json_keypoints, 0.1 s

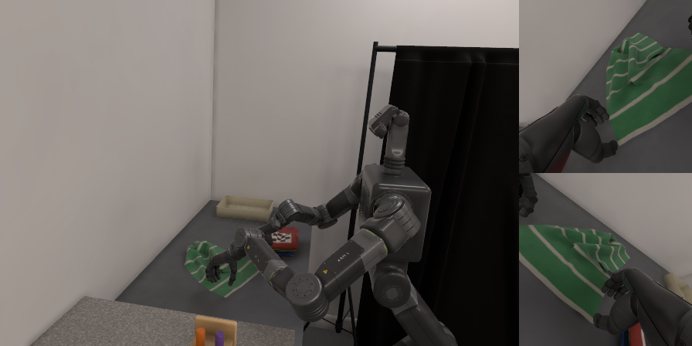R 443 -132 62, 0 0 -100, 98 -20 0, 41, tips 15 19 124, 21 75 126, 4 75 125, -13 76 122, -28 77 110. L 534 110 61, 0 0 -100, -92 40 0, 41, tips 15 -19 124, 21 -75 125, 4 -75 125, -12 -76 121, -28 -78 109. Base. Camera 258 1221 760, 15 -96 -26, -98 -17 6
{"right": {"points": [443.4, -131.9, 181.8, 413.3, -125.9, 61.8, 473.1, -138.0, 61.7], "thumb": [15.2, 19.1, 124.3], "index": [21.1, 75.1, 125.6], "middle": [3.9, 75.3, 125.3], "ring": [-12.6, 75.6, 121.7], "little": [-27.9, 77.4, 109.5]}, "left": {"points": [534.6, 110.5, 180.8, 506.2, 122.6, 60.9, 562.0, 98.1, 60.7], "thumb": [15.0, -19.1, 123.9], "index": [20.9, -75.2, 125.1], "middle": [4.0, -74.9, 125.3], "ring": [-12.5, -75.7, 121.5], "little": [-28.0, -77.8, 109.3]}, "base": [0.0, 0.0, 0.000]}

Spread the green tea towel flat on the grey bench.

{"right": {"points": [439.2, -135.1, 168.2, 409.2, -127.8, 48.3, 468.5, -142.5, 48.1], "thumb": [15.3, 19.3, 124.3], "index": [21.1, 74.5, 124.9], "middle": [4.0, 74.9, 125.3], "ring": [-12.5, 75.2, 121.6], "little": [-27.8, 77.2, 109.5]}, "left": {"points": [532.8, 106.0, 167.9, 505.2, 118.0, 47.8, 561.6, 93.8, 48.1], "thumb": [15.1, -18.8, 123.9], "index": [20.9, -75.3, 125.1], "ring": [-12.4, -76.0, 121.4], "little": [-27.9, -78.0, 109.3]}}
